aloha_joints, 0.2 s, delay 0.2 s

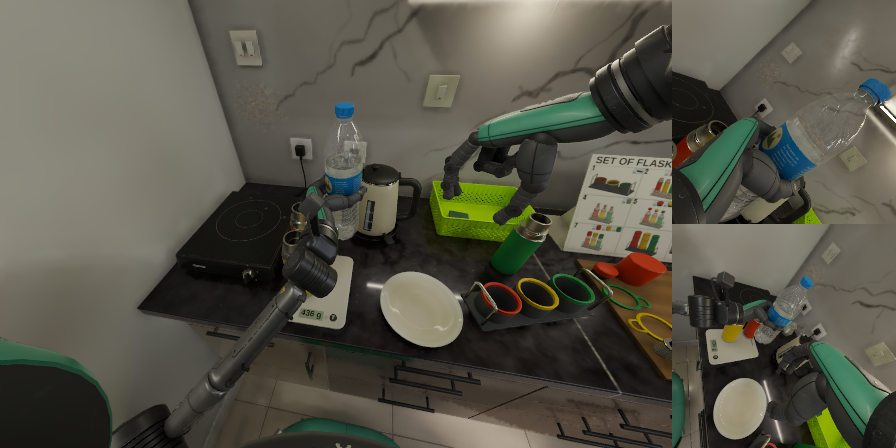R joints 84 63 -50 129 94 -83 22, 368 -128 374, 0 1 -100, 71 70 1, 52, tips 15 14 124, 23 81 126, 6 80 126, -10 40 66, -21 39 59. L joints 5 13 -33 128 -45 -51 136, 505 56 298, 81 -58 0, -58 -81 -3, 56, tips 14 -14 124, 20 -91 128, 4 -78 126, -12 -83 122, -28 -86 109. Torso joints 348. Base. Head 10 40. Camera 101 14 552, 73 13 -67, 17 -99 -1
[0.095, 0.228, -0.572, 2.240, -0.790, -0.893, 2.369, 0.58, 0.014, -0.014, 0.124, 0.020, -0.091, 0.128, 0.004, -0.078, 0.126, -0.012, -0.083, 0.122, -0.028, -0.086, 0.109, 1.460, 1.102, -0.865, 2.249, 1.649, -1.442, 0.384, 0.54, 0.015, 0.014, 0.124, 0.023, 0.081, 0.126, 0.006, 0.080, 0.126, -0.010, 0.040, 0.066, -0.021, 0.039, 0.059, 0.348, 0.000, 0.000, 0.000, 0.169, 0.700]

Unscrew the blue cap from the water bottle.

[0.002, 0.302, -0.616, 2.231, -1.057, -0.745, 2.453, 0.42, 0.020, -0.048, 0.117, 0.020, -0.081, 0.129, 0.004, -0.063, 0.122, -0.012, -0.083, 0.122, -0.028, -0.086, 0.109, 1.514, 1.041, -0.893, 2.299, 1.498, -1.478, 0.773, 0.55, 0.015, 0.013, 0.124, 0.023, 0.081, 0.126, 0.006, 0.080, 0.126, -0.010, 0.040, 0.066, -0.021, 0.039, 0.059, 0.348, 0.000, 0.000, 0.000, 0.169, 0.699]
